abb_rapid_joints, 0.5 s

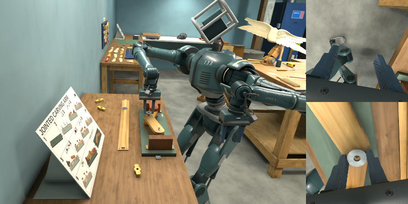R joints 102 19 -105 103 -82 76 14, 410 -26 110, 0 1 -100, 92 -39 0, 30. L joints 104 104 -94 130 93 -99 -84, 272 420 157, 0 0 -100, 94 -34 0, 60. Torso joints 376. Base. Camera 957 973 631, -46 -80 -38, -88 47 6
T_ROB_R: MoveAbsJ [101.5,19.3,-105.4,102.7,-81.7,76.1,14.1], vmax, fine, tool0;
T_ROB_R: g_MoveTo 30.4;
T_ROB_L: MoveAbsJ [103.6,103.6,-94.1,129.9,93.4,-99.1,-83.5], vmax, fine, tool0;
T_ROB_L: g_MoveTo 60.1;
Set_torso [375.7];
Set_base [0.0,0.0,0.0];

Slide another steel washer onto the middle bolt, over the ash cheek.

T_ROB_R: MoveAbsJ [100.0,18.9,-106.5,102.3,-83.5,74.7,14.4], vmax, fine, tool0;
T_ROB_R: g_MoveTo 0.9;
